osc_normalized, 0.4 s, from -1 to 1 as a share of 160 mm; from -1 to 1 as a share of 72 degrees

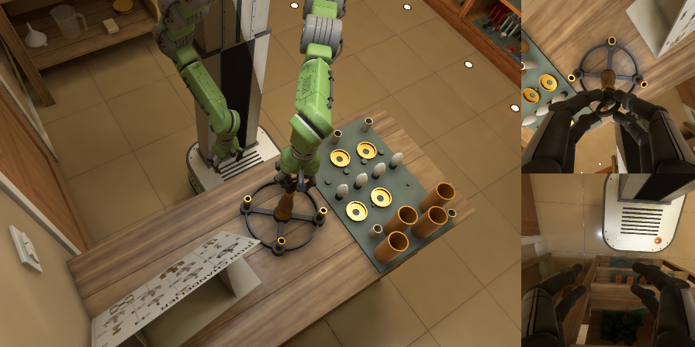R 172 -186 701, 0 0 -100, -8 100 0, 70, tips 18 -43 147, 18 43 147, -18 43 147, -18 -43 147. L 507 -178 1093, 0 0 -100, -59 -81 0, 14, tips 18 15 147, 18 -15 147, -18 -16 147, -18 15 147. Base. Camera 833 -576 2029, -36 31 -88, 53 84 8

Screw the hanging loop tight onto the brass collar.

[0.000, 0.000, 0.000, 0.000, 0.000, 0.000, -0.11, 0.000, 0.000, 0.000, 0.000, 0.000, 0.000, 0.000, 0.000, 0.000, 0.000, 0.000, 0.000, 0.001, 0.003, 0.001, 0.004, 0.002, 0.179, 0.42, -0.003, 0.093, -0.004, 0.000, -0.074, -0.001, 0.000, -0.086, -0.005, 0.000, 0.074, -0.001, 0.000, 0.000, 0.000]
